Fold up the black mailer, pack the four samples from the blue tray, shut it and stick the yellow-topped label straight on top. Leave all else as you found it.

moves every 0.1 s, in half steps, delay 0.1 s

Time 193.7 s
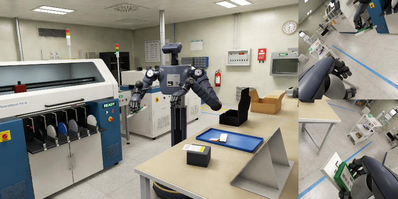C511 R475607683500600501468501405050t515515624i521583625m504579625r487574621l473588610e462611763 L552598671488599494589513544030t515476624i521431625m504430625r488431622l472428609e639605694

B493500500
B492500500
B491500500
B491500500
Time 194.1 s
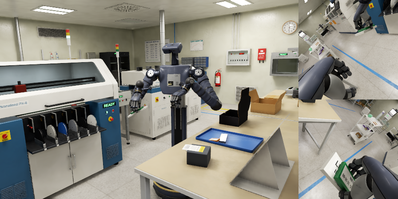C511 R476607686500600501468501405050t515515624i521583625m504579625r487574621l473588610e463611765 L553598674488599494589513544030t515476624i521431625m504430625r488431622l472428609e640605697

B491500500
B490500500
B490500500
B490500500
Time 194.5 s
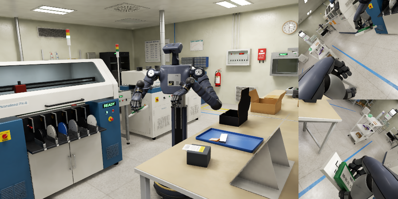C511 R478607690500600501468501405050t515515624i521583625m504579625r487574621l473588610e464611769 L554598679488599494589513544030t515476624i521431625m504430625r488431622l472428609e641605701

B490500500
B490500500
B492500500
B493500500
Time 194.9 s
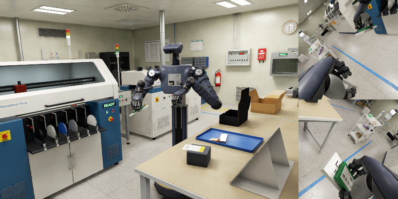C511 R479607694500600501468501405050t515515624i521583625m504579625r487574621l473588610e465611774 L556598683488599494589514544030t515476624i521431625m504430625r488431622l472428609e643605705

B493500500
B494500500
B496500500
hold
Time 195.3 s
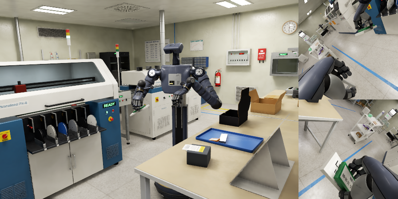C511 R480607697500600501468501405050t515515624i521583625m504579625r487574621l473588610e466611776 L556598685488599494589514544030t515476624i521431625m504430625r488431622l472428609e644605707

hold
L499500497 B499500501
B497500501
B495500500
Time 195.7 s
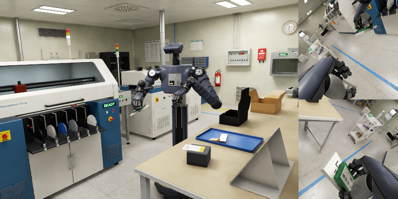C511 R480608697500600501468501405050t515515624i521583625m504579625r487574621l473588610e466611777 L557598685488599494589513544030t515476624i521431625m504430625r488431622l472428609e644605708

B493500500
B492500500
B491500500
B490500500
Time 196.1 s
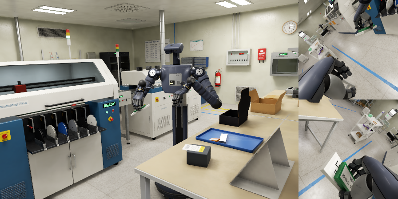C511 R481607700500600501468501405050t515515624i521583625m504579625r487574621l473588610e467611779 L558598689488599494589513544030t515476624i521431625m504430625r488431622l472428609e645605711

B491500500
B492500500
B492500500
B494500500
